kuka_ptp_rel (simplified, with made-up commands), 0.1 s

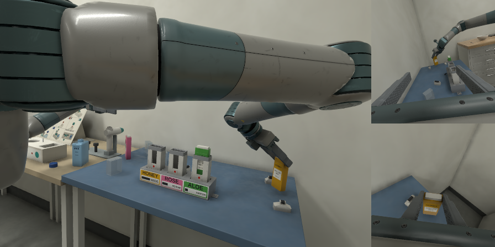R joints 96 56 -113 98 -141 83 107, 723 -552 913, 47 -63 -62, -80 -60 0, 50. L joints 49 28 -17 75 116 -84 113, 703 146 1039, 3 -100 -9, -100 -2 -10, 128. Torso joints 647. Base. Camera -88 -473 1130, 92 35 -14, 37 -93 7

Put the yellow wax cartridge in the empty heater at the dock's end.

R: PTP_REL {A1 1.56, A2 0.31, A3 0.67, A4 2.32, A5 0.94, A6 1.12, A7 -1.28}
R: GRIP(41.2)
